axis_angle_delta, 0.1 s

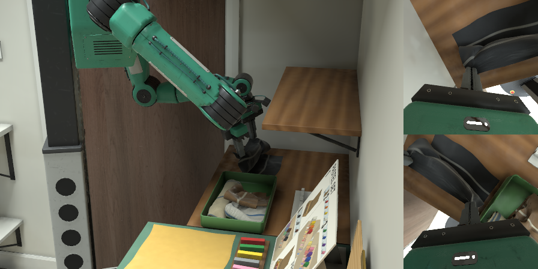R 480 -7 892, 27 10 -96, 35 -94 0, 2. L 560 157 892, 20 1 -98, -81 -56 -18, 3. Base. Camera 113 -1744 1629, 12 93 -35, 99 -13 -1

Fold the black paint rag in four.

right position: -0.3 0.4 2.2; rotation: 0.13 -0.78 0.61 0.8; gripper: 0.3
left position: -0.5 0.2 2.2; rotation: -0.95 -0.25 0.20 2.5; gripper: 0.3
base: 0.0 0.0 0.0
